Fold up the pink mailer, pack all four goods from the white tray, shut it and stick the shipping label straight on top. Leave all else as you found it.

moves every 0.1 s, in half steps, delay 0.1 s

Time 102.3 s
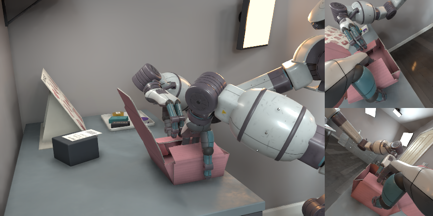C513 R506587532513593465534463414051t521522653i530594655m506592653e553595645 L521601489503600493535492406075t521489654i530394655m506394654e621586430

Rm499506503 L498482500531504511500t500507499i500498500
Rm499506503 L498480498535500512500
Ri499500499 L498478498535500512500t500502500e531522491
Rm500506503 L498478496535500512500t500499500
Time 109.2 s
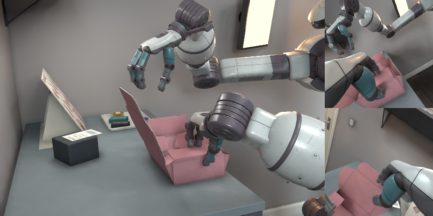C513 R491542510480597489414477455045t521525654i530590654m506591654e543552627 L523588487485589543528545416053t522476653i529404655m505401655e635597428

R494506495
R496506496
hold
hold
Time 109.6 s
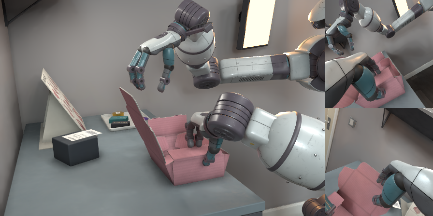C513 R491542510480597489414478455045t521525654i530590654m506591654e543552627 L523588487485589543528545416053t522476653i529405655m505401655e635597428

R475486491500512498500
R451470483502524498500
R440470476502522498500
R436484475502516500500
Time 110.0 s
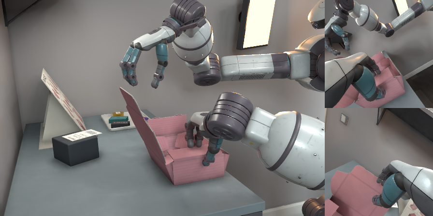C513 R485538508481598492409479464045t521525654i530590654m506591654e543548622 L523588487485589543528545415053t522476653i529405655m505401655e635597428

R430500477502510500500e506474458
R434518479
R457542486
R481564492
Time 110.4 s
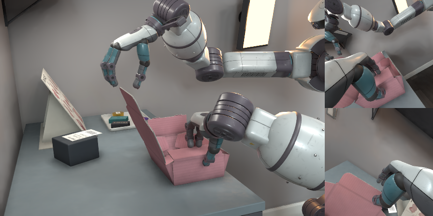C513 R472539504481598494407480469045t521525654i530590654m506591654e544543612 L523588487485589543528545416053t522476653i529405655m505401655e635597428

R494572497
R502560502
R521526506e498518524
R545492513e497500530
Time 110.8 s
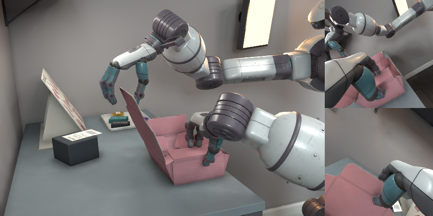C513 R472551504481598494407479469045t521525654i530590654m506591654e544551614 L523588487485589543528545416052t522476653i529405655m505401655e635597428

R558474518e497496530
R564478519e497498528
R564482519
R566486521
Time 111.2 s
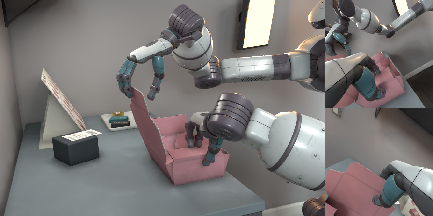C513 R485547508480598493407478469045t521525654i530591654m506591654e543551620 L523588487485589543528545416052t522476653i529405655m505401655e635597428

R568490521 L498518496492500495500
R568494521 L496522496488500495500
R562498518e500500522 L496526496484500494500i500505499m500507499
R551502515 L496530496485500492500t500498500i500507499
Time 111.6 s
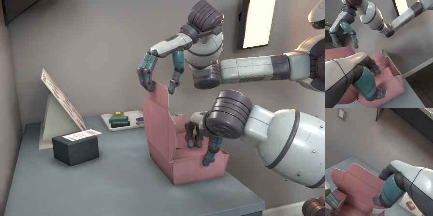C513 R500545513479598493407478469045t521525654i530591654m506591654e543553626 L523588487486591540529542414053t522476653i529404655m506401655e634596427

R527502509 L497534494483500492500t500497500m500509499
R508504501 L494538495483500492500i500510499
R496504496 Lt500497499
R494506495500500500500 L496506496500500500500t500497499i500512499m501512499
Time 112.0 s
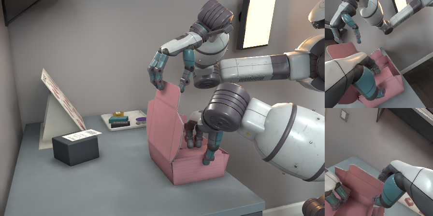C513 R506544515480598493407479469046t521525654i530591654m506591655e543553628 L523588487488593534529536411053t522473653i529402654m505398655e633594427

Rm500499500 Lt500496499i500513499
Ri500499501 L496510498t500498500m500510499
Rm499499500 L498506502496500498500t500501501i500504500m500504500
Ri500498500 Li500503500m500503500
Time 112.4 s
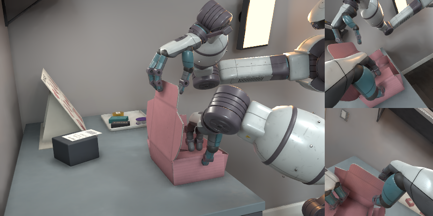C513 R505545514480598493407479469045t521525654i530591655m506591655e543553628 L522588486487592536529538412040t522471652i529412654m506410654e633595427

Lt500499500m500503500
Li500503500m500504500
R500500500m501500500 L500514498494500497500t500497500
R502496504500500498500i501499500 L502530498488498495500i500503500
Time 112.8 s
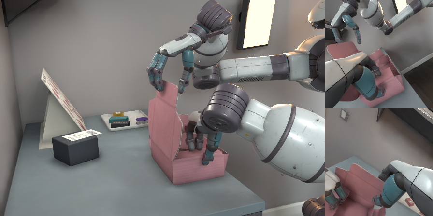C513 R505545515480598493407479469045t521525654i530590655m505590655e543553628 L522588487488593535529537412040t522472653i529413654m506411654e632594427

R501496506 L502536498488498495500t500499500
L500536500492500495500i500503500
Lt500504500i501496500m500498500
Ri499499499 L500536500t500505500
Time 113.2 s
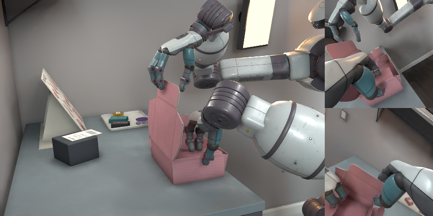C513 R506544516480598493407479469045t521525654i531590655m506591655e543553629 L523588486488594532530534411040t522471653i529412654m505409654e632593427

Li501497500m501500500
Lt500505501i501496501m501500501
hold
hold
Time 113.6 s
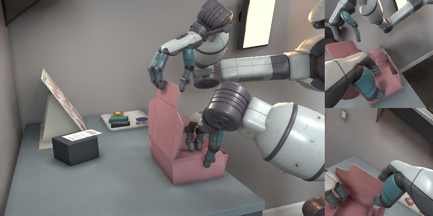C513 R506544516480598493407479469045t521525654i530590654m506591655e543553629 L523589486488594532530534411051t522477653i529407654m506405654e633593427

Li501498501
L496502500500500500500
hold
Li500501500m500501502
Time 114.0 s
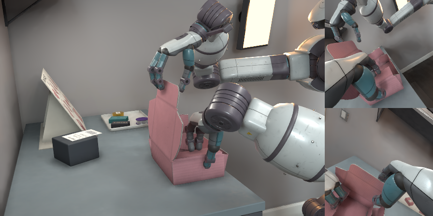C513 R505544516481598493407479469045t521525654i530590654m506591655e543553629 L523589486487593533530536412053t521479654i531404655m506406654e633594427

Ri500500501 Li499502499
L500506500
L500512500498500498500
R498504498 L502524502497502494500m500501500
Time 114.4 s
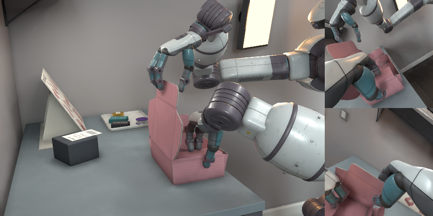C513 R505544516480598493407479469045t521525654i530591655m506591655e543553629 L523589486487594532530535411052t521479654i530406655m506406655e633594427

L502528502495502493500
R498502500 L498500500500500500500m500502500
hold
Ri500499499 L498502500500500500500
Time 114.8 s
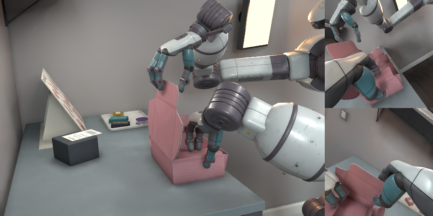C513 R505544516480598493407479469045t521525654i530591655m506591655e543553629 L523588486487594533530535411052t521479654i530406654m506406655e633594427

hold
hold
hold
R500500498 L500520502496502496500
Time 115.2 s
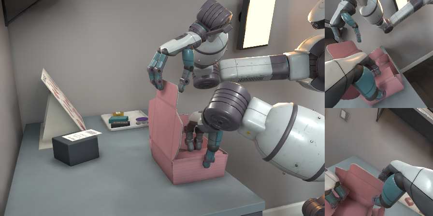C513 R505544516481598493407479469045t521525654i530591654m506591655e543553629 L523589486487594533530535411052t521479654i530406654m506406655e633594427

L502532504495502493500
R500502498 L500530502495502493500
Lm501504500
L500528502m502506501
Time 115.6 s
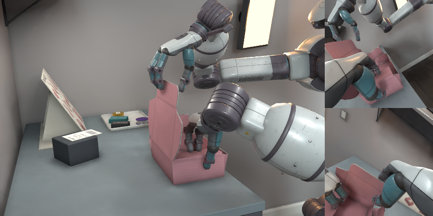C513 R506544516480598493407479469045t521525654i530591654m506591655e543553628 L523590486488594532530534411054t521479654i529405654m505403654e632594427

R496502498
Li501501500m502507501
Ri500499500 Li501502500
Lm502508501
R496502500
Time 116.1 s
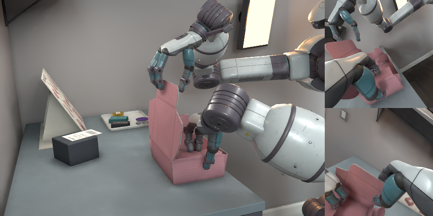C513 R505544515480598493407479469045t521525654i530591654m506591655e543553628 L523590486488594532530534411054t521479654i530405654m505403654e632594428

Lm502508501
Lm502508501
R498502500i501498501 Lm502509501
Li499501500
R484498498t500504500i500501500m500496500 Li499501501
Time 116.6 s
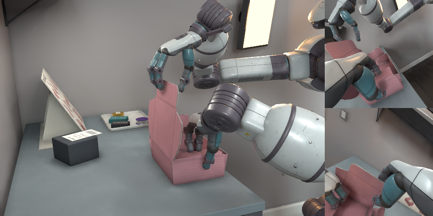C513 R505544516480598493407479469045t521525654i530591655m506591655e543553629 L522590486488594532530535411053t521479654i531406654m506404654e632594428

R456496494500502500500t500505500m500495500 Lm502510501
R437492490500506500500t500502500i499496499m499500500 L502528500i500499500
R431492487t500507498i500490499m500499499
R433492485t501515496i500485497m500496498e500480482 Lm502510500
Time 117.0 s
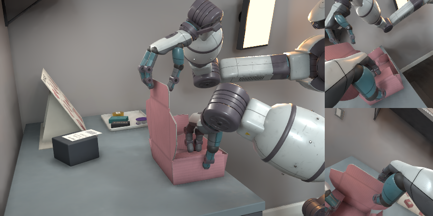C513 R496542515481598494406480472039t521529653i530589655m506588655e543552626 L522589486488594532530535411053t521479654i530406655m506404655e632594427

R433494483500502502500t502521495i500484497m500493498
R432498481t500496501i500503501m500498501 Lm502511500
R432502479
R432508479t498484503 Lm501511499
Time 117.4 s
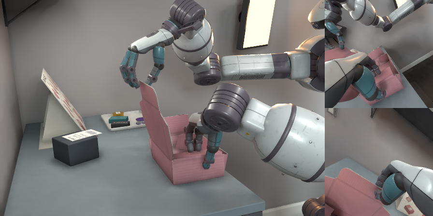C513 R484541512481598494406480472015t523544650i530575652m506583653e543548621 L522589486487594532530535411053t521479654i530406655m506404655e632594427

R434514479t499490502
R436520481e503494474 Lm501512499
R444522482e502492478
R477512492
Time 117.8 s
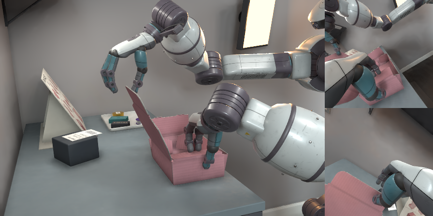C513 R469543507481598494406480473039t521526654i530585655m506585655e544546615 L522590486488594532530534411053t521479654i530406655m506405655e632594428

R530496505t500503500 Lm501509499
R561470514t500504500
R559446516t500504499
R555436514500500498500t500503499 Lm501508500
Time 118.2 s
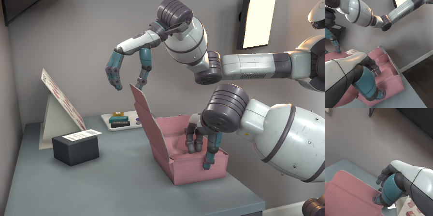C513 R474541508480598494406479473037t521527654i530585655m506585655e543546617 L523590486488594532530534411052t521479654i530406655m506407654e632594428

R563442514498500496500e500472518 Lm501507500
R574464520497498494500t500501500e498470536
R584498525495498491500e498484556 Lm501507500
R586532527495500489500e497512550
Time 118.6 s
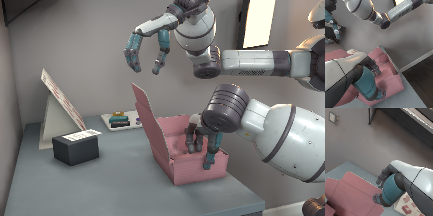C513 R491529513481598491406480472034t521531653i530585655m506585655e543541622 L523590486488594532530534411052t521479654i530406655m506407654e632594428

R580558524493500487500e497544546
R570578519493498485500e498562540 Lm501507500
R562584518493498485500e500566536
R560588518493498485500e504570539 Lm501506500
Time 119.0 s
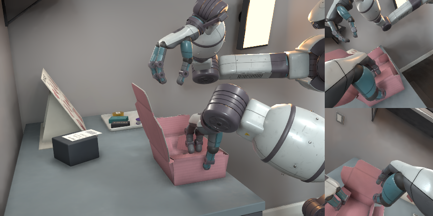C513 R508542518489598486405485473034t521531653i530585655m506585655e543548632 L523590486488594532530534411052t521479654i530406655m506407654e632594428

R561588516493498487500
R561590516493498487500
R560590518493498487500
R555590516493498487500 L500522500
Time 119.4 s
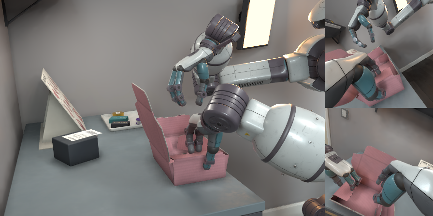C513 R522560522497598480404491472034t521531653i530585655m506585655e544564640 L523590486488594532530534411052t521479654i530406655m506406654e632594428

R547594513493498487500e518568536 L500520500496500496500m500506501
R531598509495500489500e521566534 L500518500
R512600505497500492500e521564530 L500514498m500505501
R498590500e520554522
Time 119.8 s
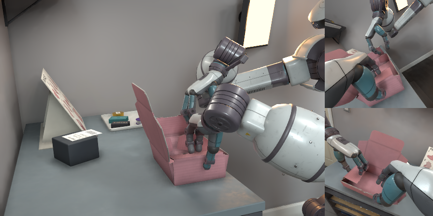C513 R531580525504597475404497472034t521531653i530585655m506585655e548579648 L523590486488594532530534411052t522479654i530406655m506407655e633594427

R496570498498500496500e516540516 L498514500498502498500m501504500
R498542498
R500520498
Lm500503500
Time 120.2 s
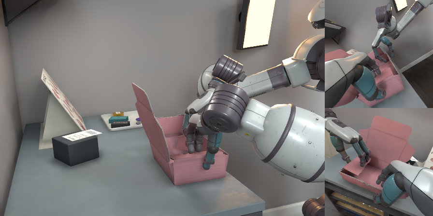C513 R530592524506597474404499472034t521531653i530585655m506585655e552588652 L523590486488594532529534411052t521479654i530406655m506407655e632594428

hold
R498500500 Lm500502500
hold
hold
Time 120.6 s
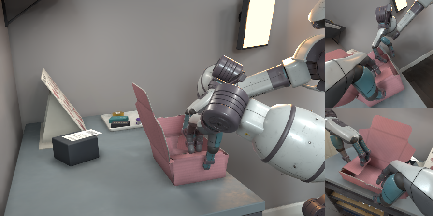C513 R530592524506597474404498472034t521531653i530585655m506585655e552588652 L523590486488594532529534411052t522479654i530406655m506407654e632594428

Lm500502500
R500500500
Lm500502500
Lm500501501
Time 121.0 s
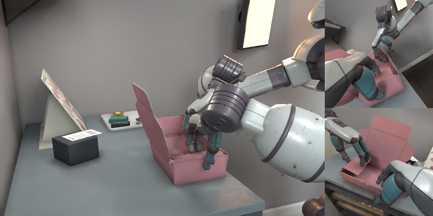C513 R531592524506597474404498472034t521531653i530585655m506585655e552588652 L523590486488594532529534411052t522479654i530406655m506407654e632594428

R498502500
Rt500502500i500498500m500498500
R498504496500500498500t500505500i500495500m500495500
R499504492t500505500m500495500
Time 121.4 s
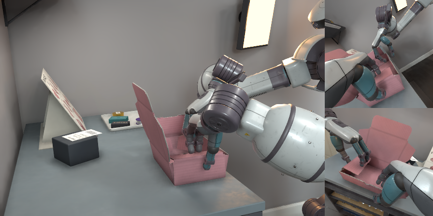C513 R531592524506597475404499472032t521532653i530584655m506584655e552588652 L523590486488594532529534411052t521479654i530406655m506406654e632594428

R501502492502500498500t500505500i500495500m500494500
R500502496t500505500i500495500m500494500
Rt500504500i500495500m500494500 Lm501501501
Rt500505500i500495500m500494500
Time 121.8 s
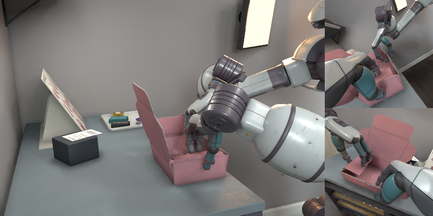C513 R531592523507597475404500472019t522538653i530577655m506577655e551588650 L523590486488594532529534411052t521479654i530406655m506406654e632594428

Rt500505500i500495500m500494500
Rt500505500i500495500m500494500
Rt500505500i500494500m500494500 Lm500500501
Rt500505500i500494500m500494500
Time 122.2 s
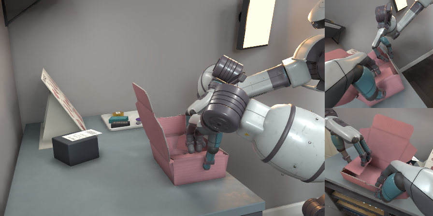C513 R531592523507597475404500472007t522543653i530571655m506570655e551588650 L523590486488594532530534411052t521479654i530406655m506406654e632594428

Rt499505500i500494500m500499499
Rt499503500
Rt501511496i499493497m500494497
Rt503522491i499486493m501489496 Lm500500501
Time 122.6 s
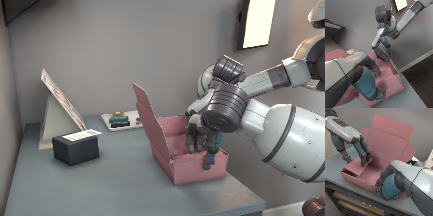C513 R531592523507597475404500472001t521546654i530567656m506569655e551588650 L523590486488594532530534411052t521479654i530406655m506406654e632594428

Rt504530486i499480490m501486494
Rm501488494
Rt504530487m501488494
hold
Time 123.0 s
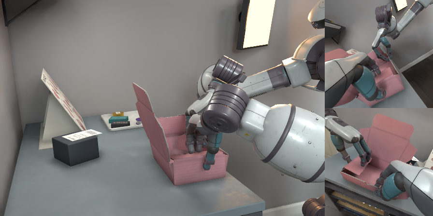C513 R531593523507597476404500472000t522548653i531565654m506567655e551588650 L523590486488594532529534411052t521479654i530406655m506406654e632594428

hold
hold
R494504497501500488500
R490506497504500480500 Lm499500501
R486510495506500477500
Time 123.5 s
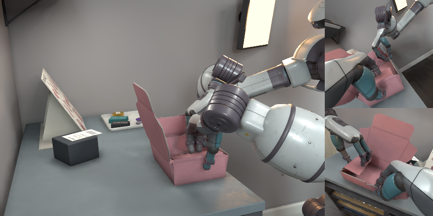C513 R531593523509597476404502472000t522548653i532565654m507567654e551588650 L523590486488594532529534411052t521479654i530406655m506406654e632594428

R486512495506500477500 L498512500
R484514494506500477500
R484514494506500477500
R484514494507500475500 Lm501499501
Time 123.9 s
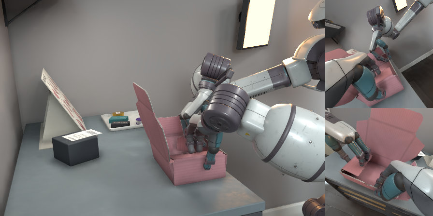C513 R529593523525595480406519472000t522547653i532564653m507566654e550587645 L523590486488594531529534411052t521479654i530406655m505406654e632594428

R486516495506500477500e494492479
R490514497506500484500t504532486i497485493m500490496 L498518498496504496500m501499501
L501524494493508493500
L501530494487506493500
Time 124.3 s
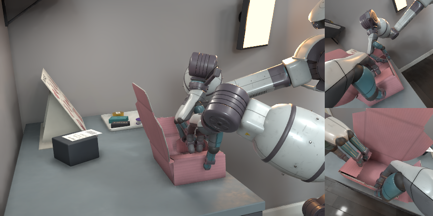C513 R528593522537591484409532473000t522545654i531563653m507565653e549585641 L523590486488594531529533410053t521479654i530406655m505405654e632594428

L500534498483504490500i500501500m501503501
R496514500 L500534500485502490500m501505501
R496514500500502496500 Li500504500m502507502
hold
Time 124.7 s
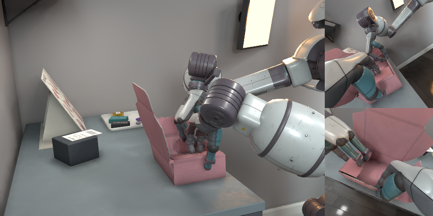C513 R528593522537591484409532473000t522545653i527563653m507566654e549585641 L523590485491596526528528408056t522479654i530403655m505401654e630592428

Li500505500m502508502
Rt503526490i501489495m500493497 Lm502509501
R500506502500500498500t501509497i501496498m500497499 L500532500493502493500i500505500m502510501
R502498504500500500500t500499500i500501500m500501500 L500526498492502495500m502510501
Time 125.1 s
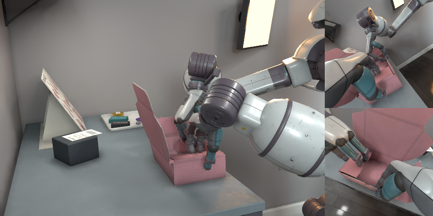C513 R528593522538591484409533473000t522545653i527563653m507566654e549585641 L523590485490596526528528408055t522479654i530404655m505402654e630592428

L500520498494502495500i500505500m502511501
R500500502t500499500i499500500 L500516498i500505499
Rt500499500m500500499 Lm502511500
Rt500497499i500501499m500502499 Lm502511499
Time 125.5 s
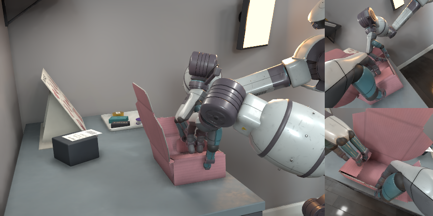C513 R528592523537591484409532473003t522544654i527566654m507568654e549585642 L523590485490596527528529408053t522479654i530408655m506404656e630592428

R500502500500500502500t500494500i500508500m500508500
R502504500499500506500t500491499i501515500m500512500 Li501500500m501511498
R504502500501500512500t500489500i502516501m499513501 L502516498i500497500
R506500501500500518500t500490500i502514501m499512501
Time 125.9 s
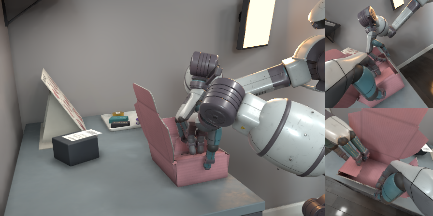C513 R528592523536592484409531473012t522539653i527570653m507573654e549585643 L523590485491596526528528408050t522479654i530410654m507407655e630592428

R506496499500500524500t500490500i502511501m499511500 Lm500507498
R506496499501500526500t500490500i501511501m500511500 Li500499500m500506498
R504494498501500528500t500489500i501511500m500511500
R502494498501500530500t500489500i500511500m500511500 L500514496498500498500m500506499
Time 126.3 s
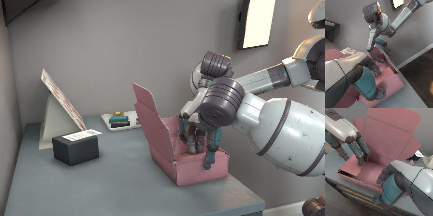C513 R529592523520597484405515473043t522526653i530589655m506589654e549584645 L523590485491596526527527408051t522479654i530407654m506407654e630592428

R500492498499500532500t500488500i500511500m500511500
R498492500499500532500t500488500i500511500m500511500e499488514 Lm500506500
R496494504501500530500t500488500i500512500m500511500e498486516 Lm500505500
R493494507501500528500t500489500i500512500m500512500
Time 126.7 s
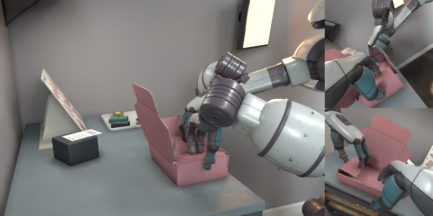C513 R528590523497599483404492473071t521512653i530603655m506603654e549582647 L523590485491596526527528408051t522479654i530407654m506407654e630592428

R493494509500500524500t500489500i500512500m500512500
R491494511500500520500t500488500i500511500m500512500
R488496515501500514500t500488500i500508500m500511500
R486496515501500508500t500489499i500510499m500511500 Lm501504500
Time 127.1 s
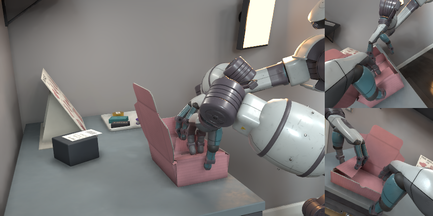C513 R526588526478596483407475473100t521498653i530618655m506618655e549581651 L523590485491596526527527408051t522479654i530407654m506407654e630592428

R484496516500500504500t500490497i500511498m500511499
R484494516t500489496i500512496m500511497
R484494518t500488494i500511495m500511495
R484494516500500498500t500492495i500507495m500508495e502492518 Lm500504501
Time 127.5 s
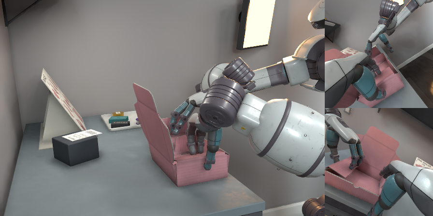C513 R523587529474595483408470473119t521486652i530630653m506630654e550580655 L523590485491596526527527408052t522479654i530407654m506406654e630592428

R482498514500500496500e500488516
R483500512502500496500t503499499
R483502510502500496500t502499500
R483504506501500494500t501499500
